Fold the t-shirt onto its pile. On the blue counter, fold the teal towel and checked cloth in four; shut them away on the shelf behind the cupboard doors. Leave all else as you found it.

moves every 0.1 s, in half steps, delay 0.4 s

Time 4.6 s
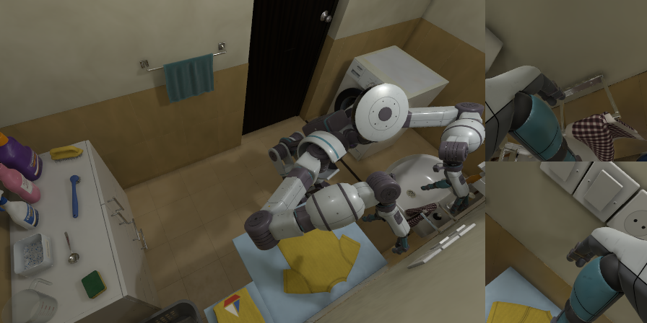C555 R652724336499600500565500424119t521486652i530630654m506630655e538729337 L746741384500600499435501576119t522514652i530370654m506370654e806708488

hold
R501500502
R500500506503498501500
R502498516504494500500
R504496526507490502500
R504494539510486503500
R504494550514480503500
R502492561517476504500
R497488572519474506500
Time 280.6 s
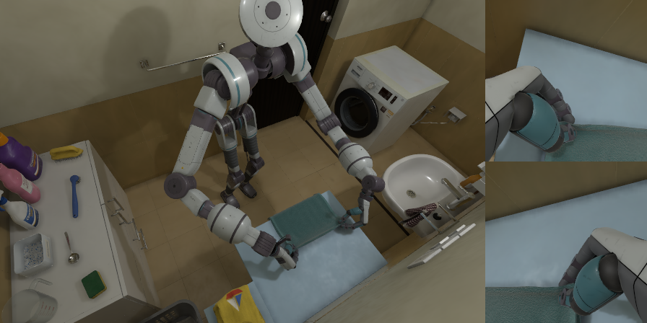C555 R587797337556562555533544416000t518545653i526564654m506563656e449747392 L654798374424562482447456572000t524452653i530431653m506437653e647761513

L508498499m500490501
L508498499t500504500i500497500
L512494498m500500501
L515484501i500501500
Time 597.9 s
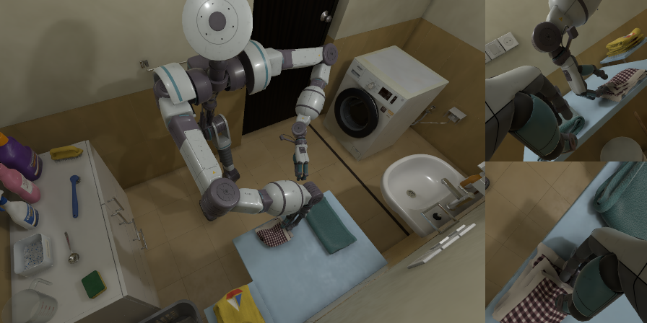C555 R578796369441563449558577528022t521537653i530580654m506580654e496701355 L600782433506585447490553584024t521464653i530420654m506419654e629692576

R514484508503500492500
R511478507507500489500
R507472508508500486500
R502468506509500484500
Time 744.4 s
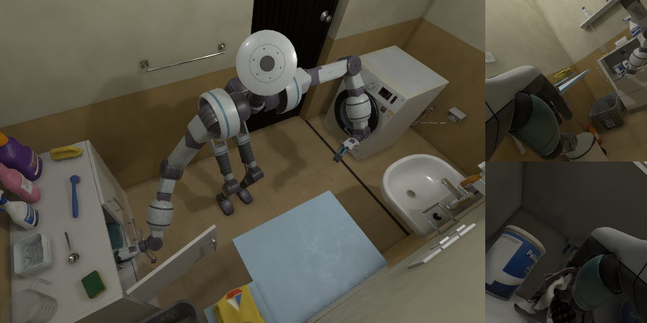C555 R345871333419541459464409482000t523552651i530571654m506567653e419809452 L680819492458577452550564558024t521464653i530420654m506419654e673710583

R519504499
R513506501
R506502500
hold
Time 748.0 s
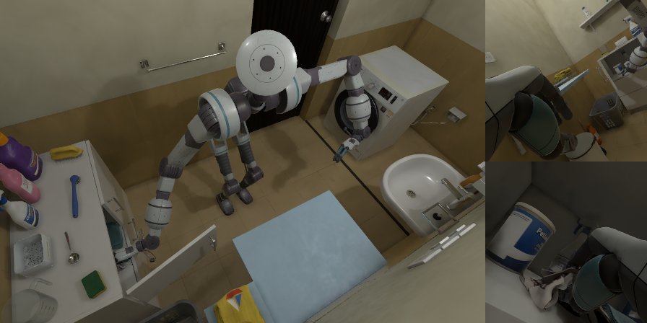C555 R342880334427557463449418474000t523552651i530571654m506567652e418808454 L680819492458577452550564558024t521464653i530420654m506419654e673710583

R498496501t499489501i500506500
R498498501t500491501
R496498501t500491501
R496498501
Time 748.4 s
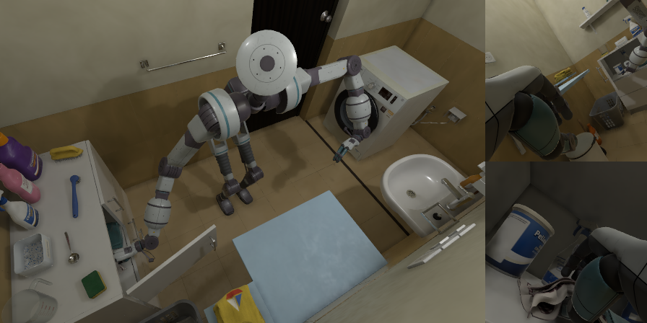C555 R341878333427557463449418474044t522528653i530592654m506593655e417808454 L680819492458577452550564558024t521464653i530420654m506419654e673710583

R496498501t499492500
R496498501
R496498501
R496498501
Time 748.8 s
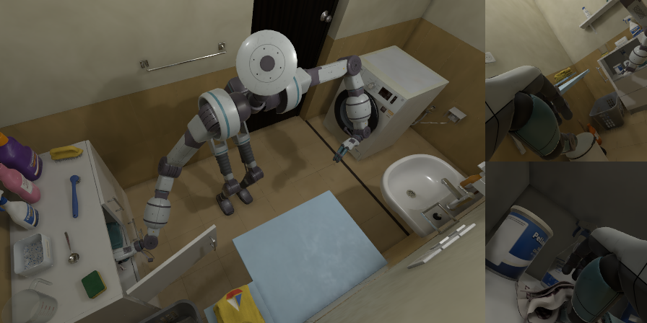C555 R340877333427557463449418474053t522522653i530595654m506595654e416807455 L680819492458577452550564558024t521464653i530420654m506419654e673710583

R496498501
R496496500
R497496499t499499501
R500496500t499500501
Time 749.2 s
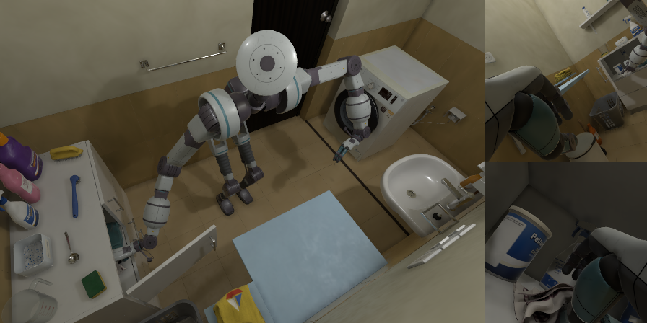C555 R340876333427557463449418474056t522519653i530595654m506596654e416807455 L680819492458577452550564558024t521464653i530420654m506419654e673710583

R509498507t499503500
R518500514t500504500
R523502517
R523502517
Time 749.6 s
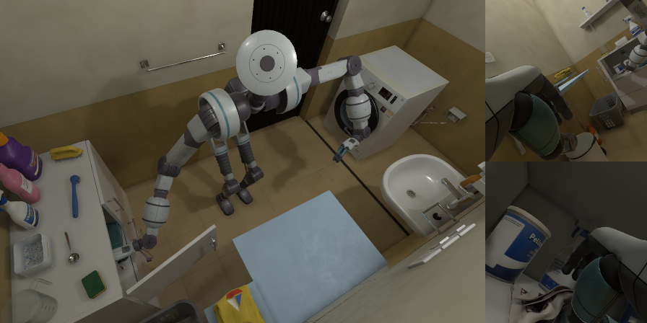C555 R339875333427557463449418474059t521516653i530595654m506596654e415807456 L680819492458577452550564558024t521464653i530420654m506419654e673710583

R523500517
R522500517
R515500511t500501500
hold
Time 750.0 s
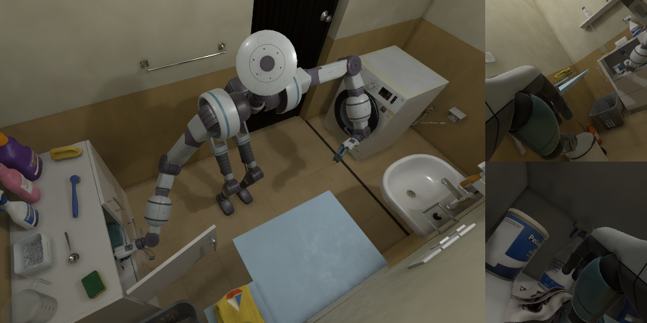C555 R343875336427557463449418474055t521520654i530595654m506596654e416807459 L680819492458577452550564558024t521464653i530420654m506419654e673710583

hold
hold
R510502505502502499500
R522502513
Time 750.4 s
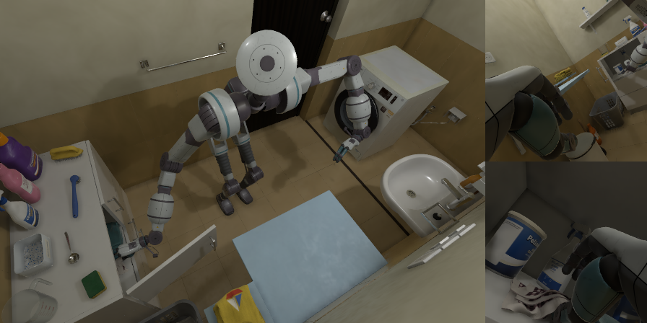C555 R347875339427557463449418474055t521520654i530595654m506596654e417808464 L680819492458577452550564558024t521464653i530420654m506419654e673710583

R536500523
R545496528
R552492530501500497500
R554484529502500495500
R553472527503500492500
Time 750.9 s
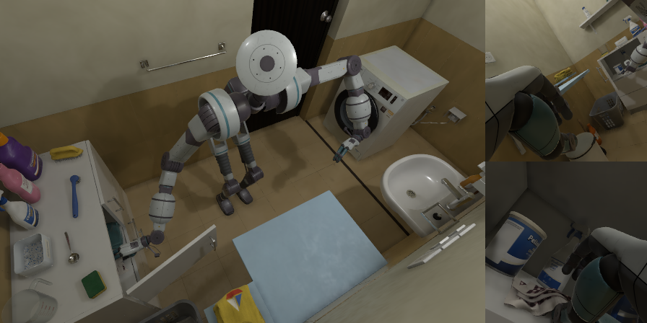C555 R349875340427558464448418474054t521521654i530595654m506596654e418809465 L680819492458577452550564558024t521464653i530420654m506419654e673710583

R550466526505500490500
R547458523507500489500
R545456522508502488500
R539450517508502488500e502492538
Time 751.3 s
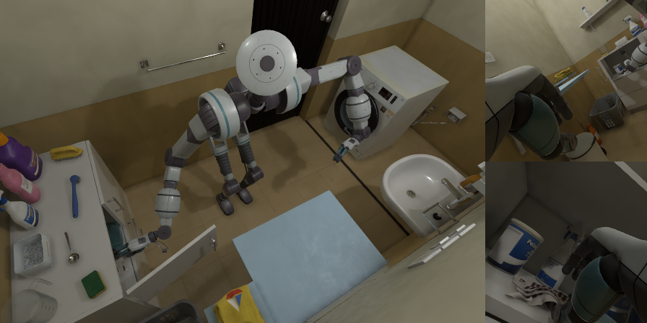C555 R360873347428560465446420473054t521521654i530595654m506596654e421810474 L680819492458577452550564558024t521464653i530420654m506419654e673710583

R533446513508502488500e496490529
R527440509508504488500e493490522
R526438507510504488500
R526438505511504489500
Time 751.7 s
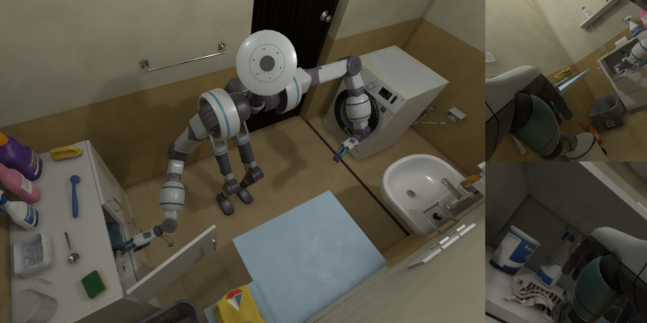C555 R370864351433568468440426469054t521521654i530595654m506596654e423810485 L680819492458577452550564558024t521464653i530420654m506419654e673710583

R526438505511504489500
R526438505511504489500e492494501
R524438506511504489500e488494496
R522440507511504489500e489496493
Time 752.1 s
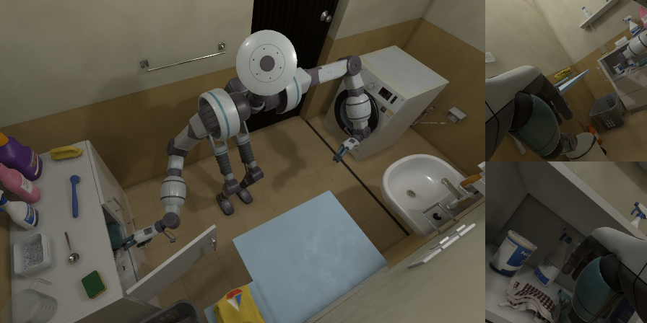C555 R376852354439575474433434466054t521521654i530595654m506596654e422807490 L680819492458577452550564558024t521464653i530420654m506419654e673710583

R522448507509504490500e493498492
R517456504508504493500
R511468502506502493500
R506484500503502497500
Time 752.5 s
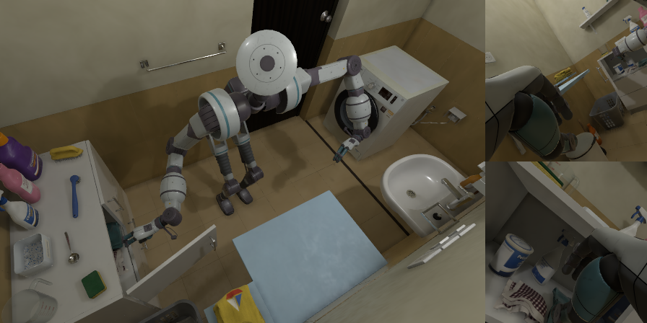C555 R381839355444581481428441463054t521521654i530595654m506596654e421806491 L680819492458577452550564558024t521464653i530420654m506419654e673710583

R502494499
hold
R500500500
R502498499t500502500i500499500m500498500
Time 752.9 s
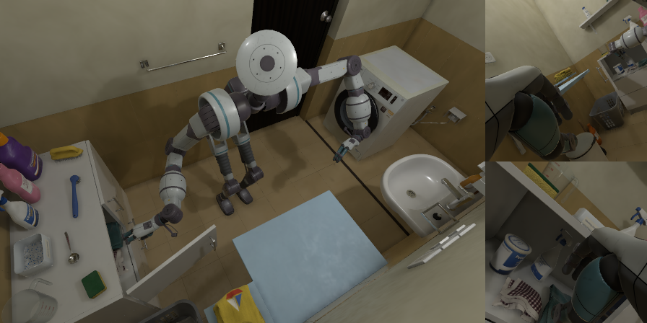C555 R385831356448585486424447461054t521521654i530595654m506596654e420806489 L680819492458577452550564558024t521464653i530420654m506419654e673710583

R506490500500498500500t500506500i500495500m500495500
R513478499t500509499i500492500m500492500
R520466501499498503500t500511499i500490500m500490500
R525456499500496504500t500511500i500489500m500489500e492496497
R532448499500496504500t500509500i500489500m500488500e488494496
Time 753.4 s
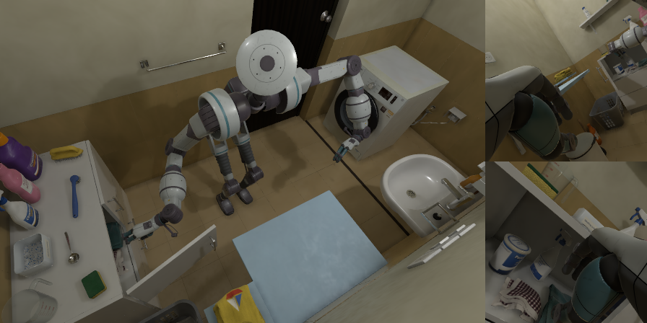C555 R385831356448584487424447462054t521521654i530595654m506595654e420806489 L680819492458577452550564558024t521464653i530420654m506419654e673710583

R533444498500496504500t500509500i500490500m500494500e490496491
R533444498500496504500t500503500i500496500m500495500e494498489
R533444498500496504500t500503500i500497500m500497500e493500488
R538448498500496504500t500501500m500499500e494502485
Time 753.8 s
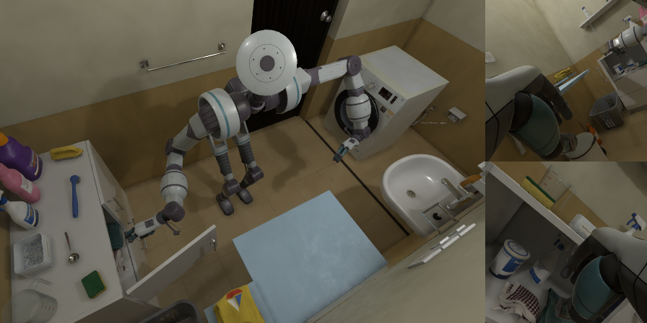C555 R388824356447584485426446461032t521532653i530585654m506585654e420806489 L680819492458577452550564558024t521464653i530420654m506419654e673710583

R545452494499494503500t501509497i500493498m500497498e497504480
R551460489498494501500t500502500i500499500m500499500e502506476
R555468488500494500500t500505498i500497499m500498499e506510470
R558472489500494500500t501509497i500495498m500496499e507512467
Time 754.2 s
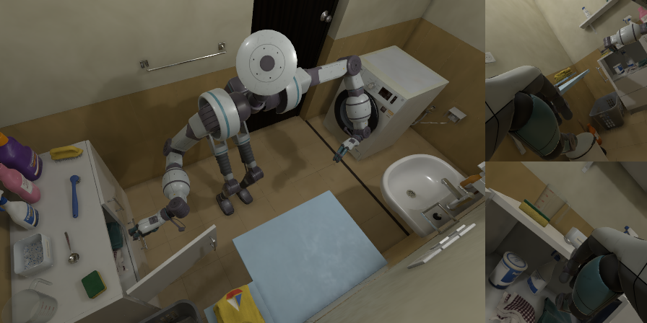C555 R395812356445582483429443459017t521539653i530576654m506577655e418805487 L680819492458577452550564558024t521464653i530420654m506419654e673710583

R559474486500494500500t500498500i500501500m500501500e508512465
R559472486500494500500t500502500i500499500m500499500e509512462
R559474486502494499500t500505499i500497499m500499499e511512462
R559474486501494497500t501510497i500493498m500497499e512512459
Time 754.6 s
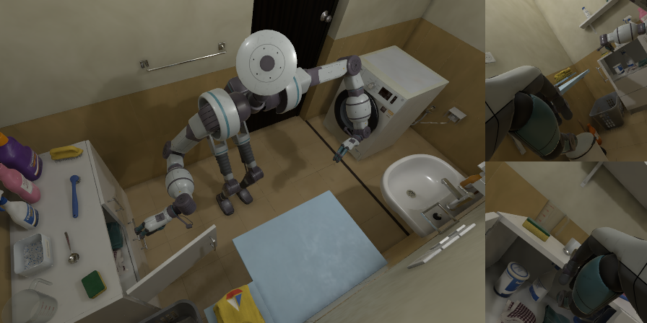C555 R406804354445581480431442456010t522543652i530573654m506575654e418807482 L680819492458577452551564558024t521464653i530420654m506419654e673710583

R559474486499494498500t499494502i500504501m500502501
R559474486500494500500e528522462
R561476486502492499500e559536465
R561486481503492497500i500503501e578542468
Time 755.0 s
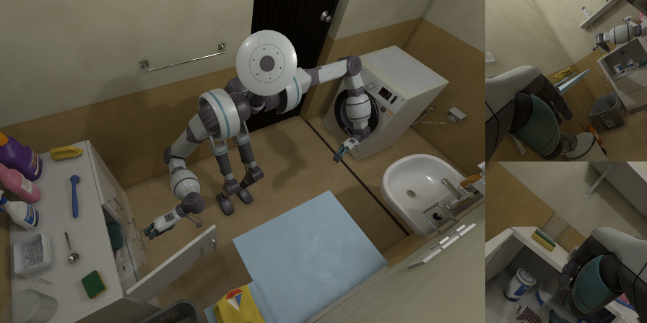C555 R418798351445581477433442453004t522547651i530570653m506573653e420809475 L680819492458577452550564558024t521464653i530420654m506419654e673710583

R562494478502494495500e590542472
R561500475502494495500e576532469
R561504475503494497500e553522465
R559508475503494497500e535514463
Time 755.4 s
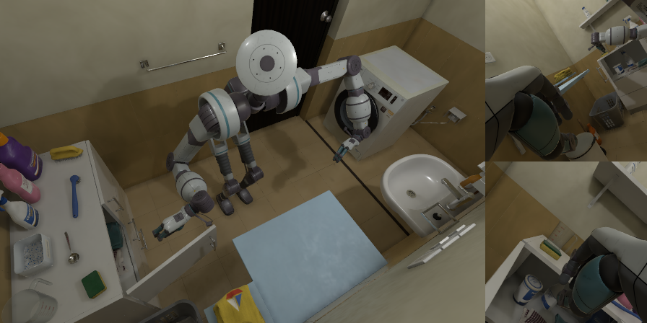C555 R430793348447581475435442450011t521543653i530574654m506575654e427814467 L680819492458577452551564558024t521464653i530420654m506419654e673710583

R558508474503494497500e552516468
R560506473502494495500e557516470
R561506475504494494500
R559506475504492494500
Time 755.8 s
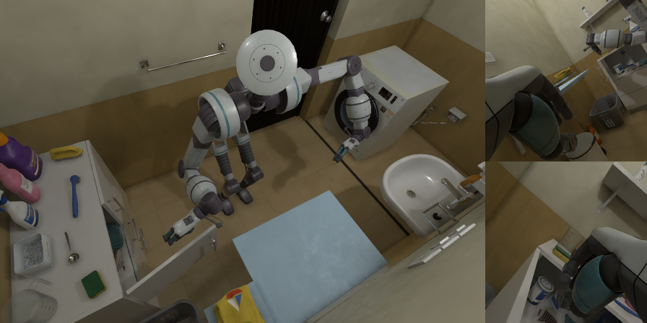C555 R443792344451583475436445446013t521542653i530575654m506575654e442820460 L680819492458577452550564558024t521464653i530420654m506419654e673710583

R559510475504492494500
R550524479506494493500
R540540483509496495500
R522552490510498492500e514504503
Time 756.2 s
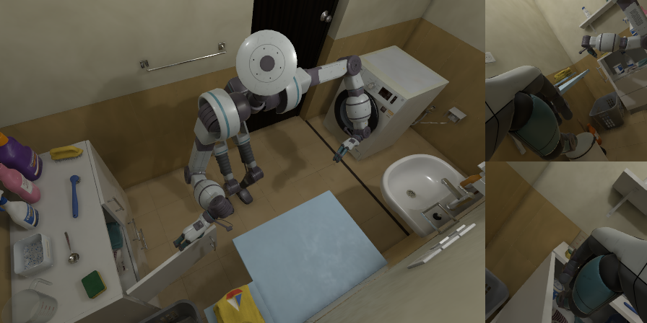C555 R456794338454585475437449442013t521542653i530575654m506575654e452823453 L680819492458577452551564558024t521464653i530420654m506419654e673710583

R507560495510500492500
R497562497511500494500
R499558498511500494500
R499546498509500495500
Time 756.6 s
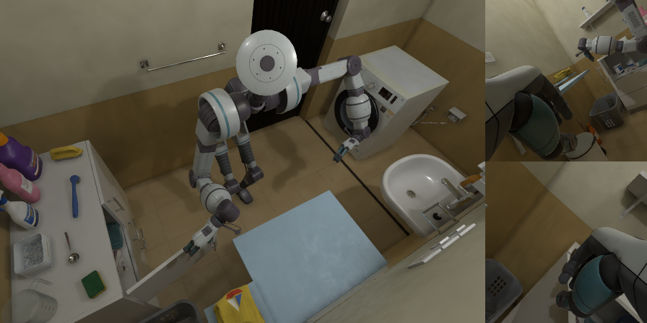C555 R467798334458588477438454437013t521542653i530575654m506575654e459825449 L680819492458577452551564558024t521464653i530420654m506419654e673710583

R500532500505500496500
R498518501
R500506500
hold
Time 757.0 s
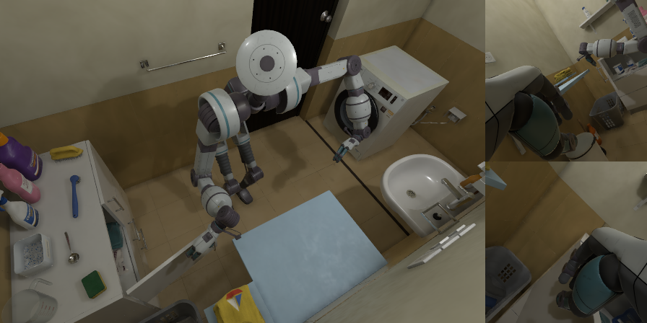C555 R468811333462591484436462434013t521542653i530575654m506575654e461825452 L680819492458577452551564558024t521464653i530420654m506419654e673710583

hold
R494500502
R489500506e489498504
R486500514e485498510
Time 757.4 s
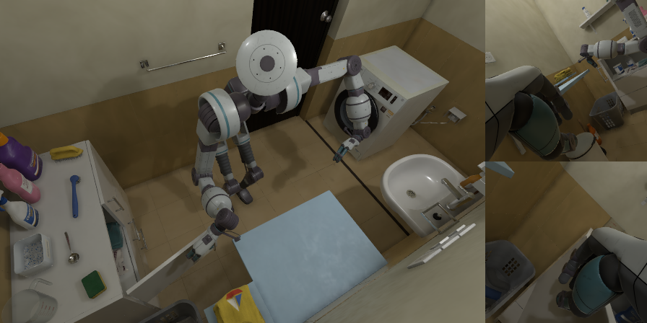C555 R468816333464592486435464433013t521542653i530575654m506575654e462826454 L680819492458577452550564558024t521464653i530420654m506419654e673710583

R486500518e485498516
R481500524501502504500e485496523
R480500527502502506500e481496524
R476502528503500507500
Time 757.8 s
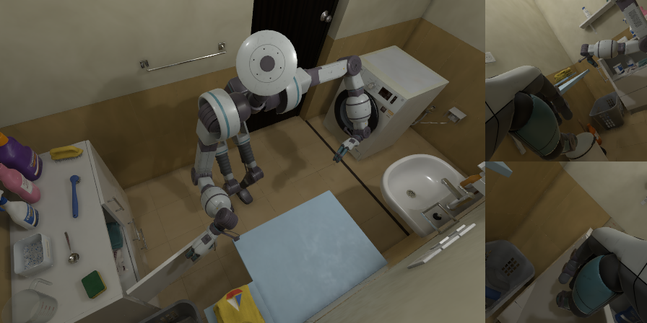C555 R466815334464592486435464433013t521542653i530575654m506575654e461826454 L680819492458577452550564558024t521464653i530420654m506419654e673710583

R472504532502500510500
R468502534502500510500
R464502535502500510500
R462502536502500512500
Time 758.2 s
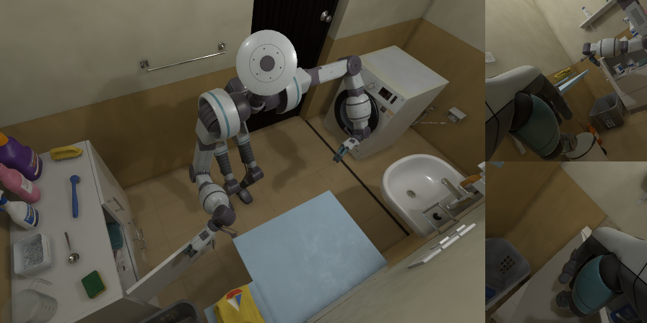C555 R463816339462591487435463433013t521542653i530575654m506575654e457825458 L680819492458577452550564558024t521464653i530420654m506419654e673710583

R460504536502500512500e460486541
R456504536502500512500e456482542
R451504536503500514500e457480544
R447504535503500514500e459480543
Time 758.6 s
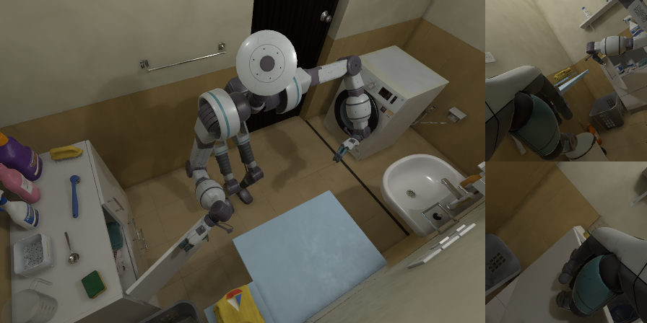C555 R455816346455589488438459433013t521542653i530575654m506575654e451824466 L680819492458577452550564558024t521464653i530420654m506419654e673710583

R446504533503502514500e459478543
R443504530503502514500e459476543
R440504529501502515500e461474543
R438506528499504515500e462476542
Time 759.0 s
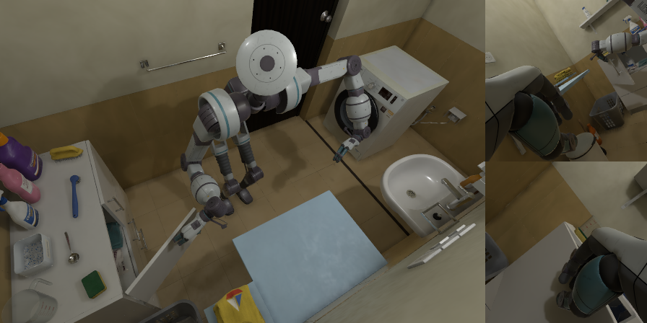C555 R446816354447584489442455432013t521542653i530575654m506575654e443820475 L680819492458577452550564558024t521464653i530420654m506419654e673710583

R436504524497504516500e465476539
R437504520497504514500e468474534
R435504516497504514500e469474531
R435504514497506516500e469476527
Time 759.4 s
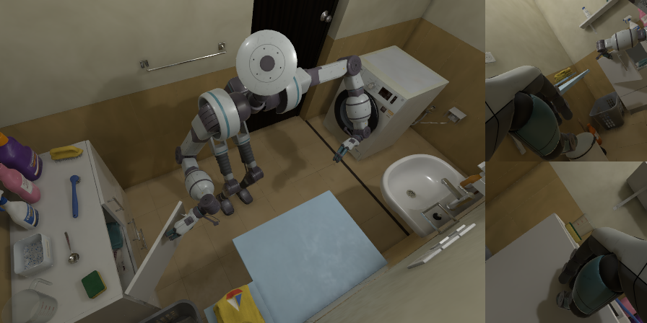C555 R433817360439579491446450432013t521542653i530575654m506575654e434815484 L680819492458577452550564558024t521464653i530420654m506419654e673710583

R434506512497506516500
R434504508497504516500
R435504503497504514500
R436502501496504512500
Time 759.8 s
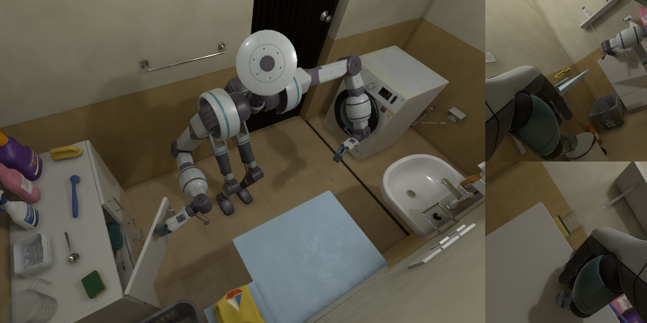C555 R419818364431572491450444435013t521542653i530575654m506575654e427810491 L680819492458577452550564558024t521464653i530420654m506419654e673710583

R438502500497502510500e473480508
R439502497497502508500e470478505
R443502496497502508500
R447502495496502506500
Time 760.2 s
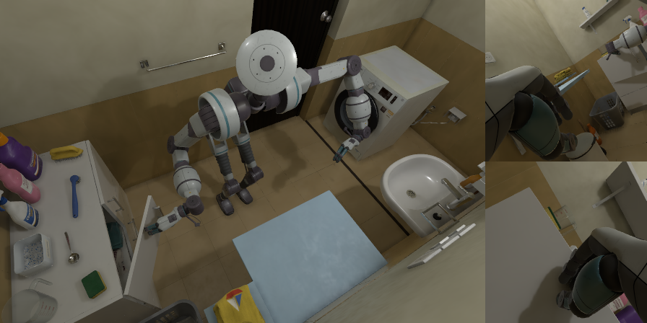C555 R406818365424564492454437438013t521542653i530575654m506575654e422806495 L680819492458577452550564558024t521464653i530420654m506419654e673710583

R450500491498500505500
R453500490497500503500
R455500489497500503500e481488494
R460502491497502503500e482490492
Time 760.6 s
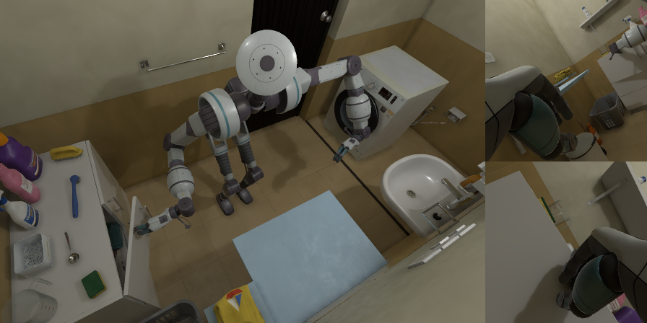C555 R393819365420559493456433440013t521542653i530575654m506575654e417802496 L680819492458577452550564558024t521464653i530420654m506419654e673710583

R464500490498502505500
R470500490
R475500490499500503500
R480500493
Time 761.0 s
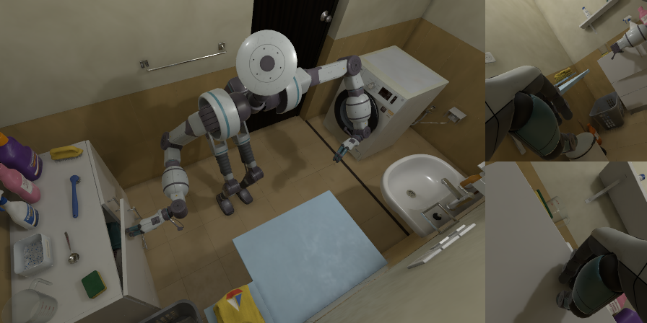C555 R383818362418557492458431441013t521542653i530575654m506575654e414800496 L680819492458577452550564558024t521464653i530420654m506419654e673710583

R483500496
hold
hold
hold
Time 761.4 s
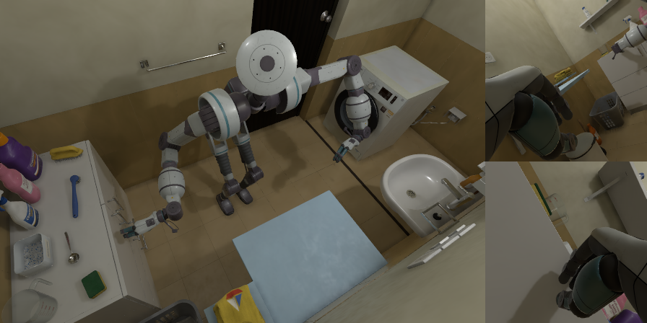C555 R377819361417555492459429442013t521542653i530575654m506575654e411799494 L680819492458577452550564558024t521464653i530420654m506419654e673710583

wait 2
R512498504t500496500i500503500m500504500 Lt500504500i500496500m500496500
R526494507t500492500i500507500m500507500 Lt500508500i500492500m500493500
R541492512t500490500i500510500m500510500e511506507 Lt500511500i500490500m500490500
R551488517t500489500i500511500m500511500e514508510 Lt500512500i500489500m500489500
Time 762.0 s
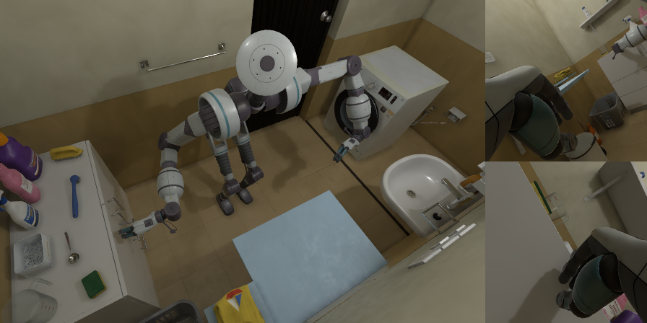C555 R376819360417555492459429442013t521542653i530575654m506575654e411798494 L680819492458577452550564558024t521464653i530420654m506419654e673710583

R559486520t500488500i500511500m500511500e519510510 Lt500512500i500489500m500488500
R564486523t501488500i500511500m500511500e523514510 Lt500512500i500488500m500488500
R566486522t501488500i500512500m500511500e525514510 Lt500512500i500489500m500489500
R566484522t500488500i500512500m500511500e526514507 Lt500511500i500489500m500489500
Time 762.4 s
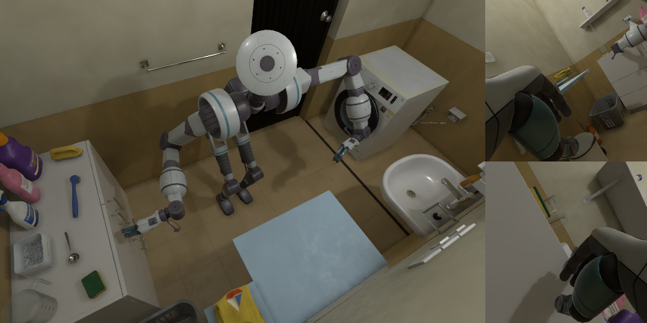C555 R382817362417555492459429442029t521534653i530583654m506583654e412799495 L680819492458577452550564558041t521473653i530411654m506411654e673710583

R563484519t500488500i500512500m500512500e526514505 Lt500511500i500489500m500489500
R556488519t500488500i500511500m500512500e523514504 Lt500511500i500488500m500489500
R546492515t500488500i500511500m500512500 Lt500512500i500488500m500489500
R534494511t500488500i500511500m500511500 Lt500512500i500490500m500489500
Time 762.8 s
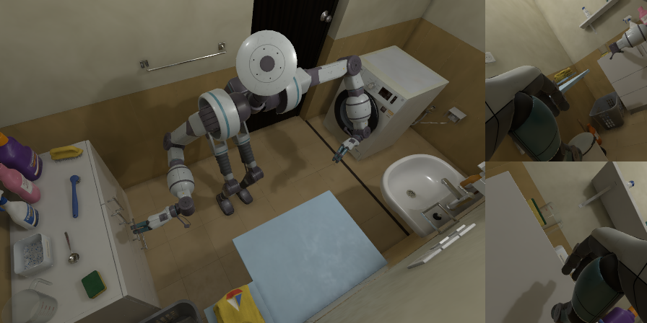C555 R395814367417555491459429442057t522520653i530597654m506597654e417802497 L680819492458577452550564558069t521487653i530397655m505397654e673710583

R517496506t500488500i500511500m500511500 Lt501509501i500489500m500488500
Rt500489500i500511500m500511500 Lt501511499i500490499m500488500
Rt500490499m500511500 Li500493499
Rt500491499i500510499m500511500
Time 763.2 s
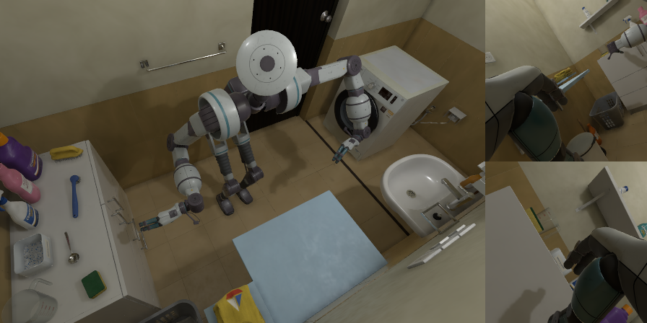C555 R406812370417555491459429442085t521505653i530611655m506611654e421804499 L680819492458577452550564558097t521501653i530383655m505383655e673710583

Rm500507500
Rt500496499
hold
hold
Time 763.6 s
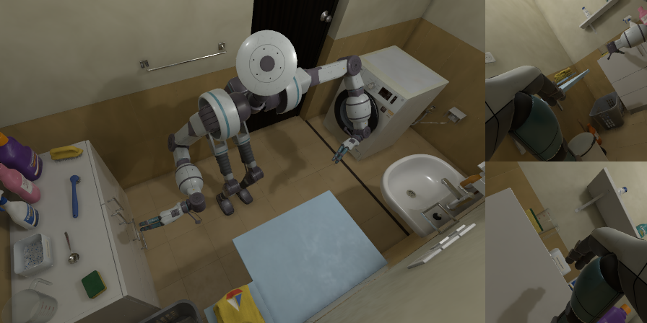C555 R407811371417555492459429442112t521492653i530624655m506625654e423805499 L680819492458577452550564558119t522512652i530372654m505370655e673710583

hold
hold
hold
hold
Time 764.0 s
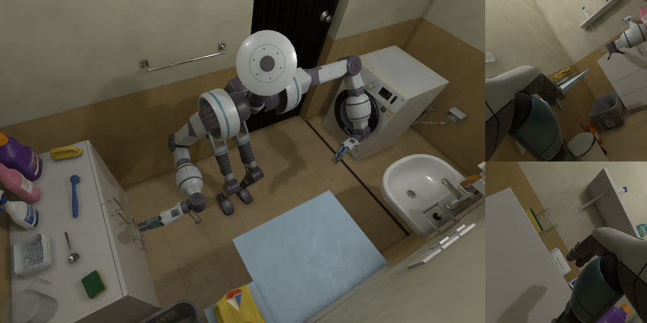C555 R407811371417555492459429442119t521486652i530630653m506630654e423805499 L680819492458577452550564558119t522513652i530371654m505370655e673710583

hold
hold
hold
hold
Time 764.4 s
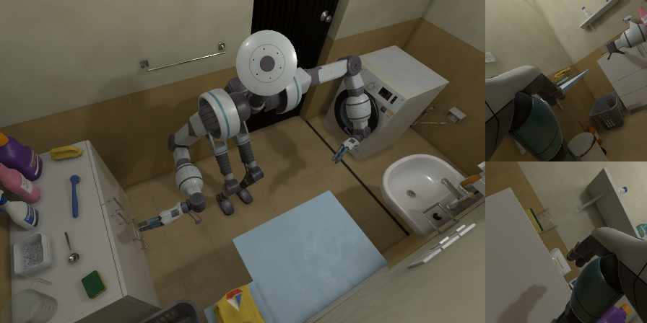C555 R407811371417555492459429442119t521486652i530630653m506630654e423805499 L680819492458577452550564558119t522513652i530371654m505370655e673710583

done
